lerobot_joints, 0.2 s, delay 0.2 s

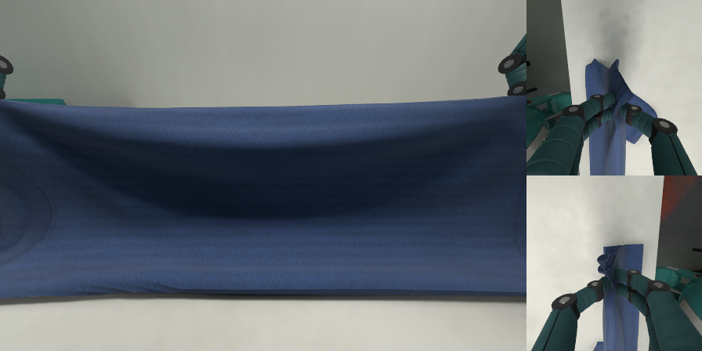R joints 82 83 -59 116 104 -96 -127, 387 -293 968, -16 0 -99, -99 -1 16, 2, tips 0 -12 145, 12 7 146, -12 8 146. L joints 88 88 -69 117 -74 90 50, 384 307 967, -15 -1 -99, 99 1 -15, 1, tips 0 13 146, 12 -4 147, -12 -6 146. Torso joints 456. Base. Head 0 36. Camera 194 0 1017, 81 0 -59, 0 -100 0
{"right_j1.pos": 81.7, "right_j2.pos": 82.9, "right_j3.pos": -59.1, "right_j4.pos": 115.8, "right_j5.pos": 103.8, "right_j6.pos": -95.8, "right_j7.pos": -127.3, "right_grip.pos": 2, "right_thumb_x.pos": 0.0, "right_thumb_y.pos": -11.7, "right_thumb_z.pos": 145.2, "right_index_x.pos": 11.5, "right_index_y.pos": 6.9, "right_index_z.pos": 146.2, "right_middle_x.pos": -11.5, "right_middle_y.pos": 8.0, "right_middle_z.pos": 146.5, "left_j1.pos": 88.3, "left_j2.pos": 87.7, "left_j3.pos": -69.1, "left_j4.pos": 116.9, "left_j5.pos": -74.4, "left_j6.pos": 90.1, "left_j7.pos": 49.8, "left_grip.pos": 1, "left_thumb_x.pos": 0.0, "left_thumb_y.pos": 13.2, "left_thumb_z.pos": 145.8, "left_index_x.pos": 11.5, "left_index_y.pos": -4.4, "left_index_z.pos": 146.8, "left_middle_x.pos": -11.5, "left_middle_y.pos": -6.0, "left_middle_z.pos": 145.7, "t1.pos": 456.5, "forward.pos": 0.0, "left.pos": 0.0, "turn_left.pos": 0.0, "pan.pos": 0.0, "tilt.pos": 36.0}

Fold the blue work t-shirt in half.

{"right_j1.pos": 80.7, "right_j2.pos": 79.2, "right_j3.pos": -62.7, "right_j4.pos": 110.7, "right_j5.pos": 100.5, "right_j6.pos": -93.5, "right_j7.pos": -129.9, "right_grip.pos": 0, "right_thumb_x.pos": 0.0, "right_thumb_y.pos": 16.4, "right_thumb_z.pos": 128.5, "right_index_x.pos": 11.5, "right_index_y.pos": -14.4, "right_index_z.pos": 135.2, "right_middle_x.pos": -11.5, "right_middle_y.pos": -14.3, "right_middle_z.pos": 134.5, "left_j1.pos": 85.9, "left_j2.pos": 83.2, "left_j3.pos": -70.8, "left_j4.pos": 111.1, "left_j5.pos": -77.2, "left_j6.pos": 88.8, "left_j7.pos": 47.5, "left_grip.pos": 0, "left_thumb_x.pos": 0.0, "left_thumb_y.pos": -17.2, "left_thumb_z.pos": 128.2, "left_index_x.pos": 11.5, "left_index_y.pos": 18.1, "left_index_z.pos": 134.0, "left_middle_x.pos": -11.5, "left_middle_y.pos": 14.2, "left_middle_z.pos": 135.0, "t1.pos": 457.3, "forward.pos": 0.1, "left.pos": 0.0, "turn_left.pos": 0.0, "pan.pos": 0.0, "tilt.pos": 36.0}
